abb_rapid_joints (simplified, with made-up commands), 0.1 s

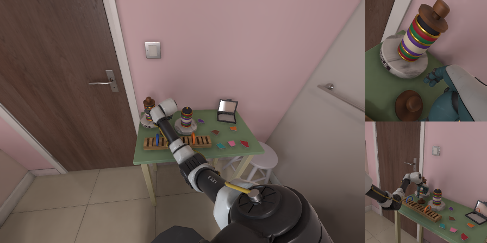R joints 41 17 70 0 -73 23, 626 -417 74, 0 0 -100, 87 -49 0, 77, tips 15 1 124, 23 93 126, 6 94 126, -10 40 66, -22 39 59. Torso joints 302. Head -41 38. Camera 91 -61 650, 55 -52 -66, -66 -75 4
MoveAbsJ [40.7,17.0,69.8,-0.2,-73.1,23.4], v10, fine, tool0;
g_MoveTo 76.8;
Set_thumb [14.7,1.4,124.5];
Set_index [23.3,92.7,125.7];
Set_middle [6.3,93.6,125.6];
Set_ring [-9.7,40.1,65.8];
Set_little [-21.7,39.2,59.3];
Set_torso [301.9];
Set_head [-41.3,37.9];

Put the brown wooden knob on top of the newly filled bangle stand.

MoveAbsJ [39.6,16.2,66.7,-1.8,-68.9,24.4], v150, fine, tool0;
g_MoveTo 55.8;
Set_thumb [14.7,13.7,124.4];
Set_index [23.3,82.3,125.7];
Set_middle [6.3,81.2,125.6];
Set_ring [-9.8,40.2,65.3];
Set_little [-21.5,39.2,59.4];
